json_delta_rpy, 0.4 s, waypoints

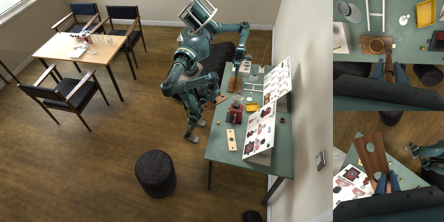R 329 -363 1091, 1 -1 -100, -88 48 -1, 11. L 363 118 988, 0 0 -100, 2 -100 0, 30. Base. Camera 684 -1340 2224, -41 51 -76, 86 50 -13

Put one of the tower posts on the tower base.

{"right": {"position": {"x": -0.1, "y": 0.1, "z": -0.5}, "grip": 0.00}, "left": {"position": {"x": -0.1, "y": -0.3, "z": -0.7}, "rotation": {"roll": -0.1, "pitch": 0.0, "yaw": 48.0}}, "base": {"forward": -0.1, "left": -0.1, "turn_left": 0.0}}
